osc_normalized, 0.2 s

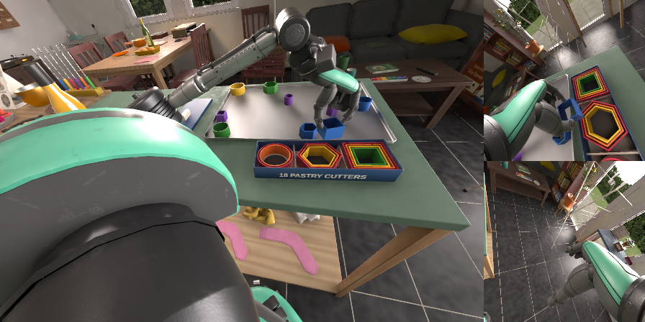R 461 -258 366, -1 0 -100, 100 0 -1, 96, tips 15 -12 123, 21 106 124, 4 106 125, -13 107 122, -28 104 102. L 469 275 95, -1 -2 -100, -89 46 0, 25, tips 15 -20 124, 15 -74 125, 6 -45 63, -10 -43 56, -22 -41 51. Base. Head 57 40. Camera 118 72 355, 30 64 -70, 83 -54 -14

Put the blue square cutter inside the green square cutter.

[0.000, 0.000, 0.000, 0.000, 0.000, 0.000, -1.00, 0.000, 0.000, 0.000, 0.000, 0.000, 0.000, 0.000, 0.000, 0.000, 0.000, 0.000, 0.000, 0.000, 0.000, 0.000, 0.059, -0.220, -0.005, -0.003, 0.002, -0.221, 0.80, 0.000, 0.000, 0.000, 0.000, 0.000, 0.000, 0.000, 0.000, 0.000, 0.000, 0.000, 0.000, 0.000, 0.000, 0.000, 0.000, 0.000, 0.000, 0.000, 0.000]
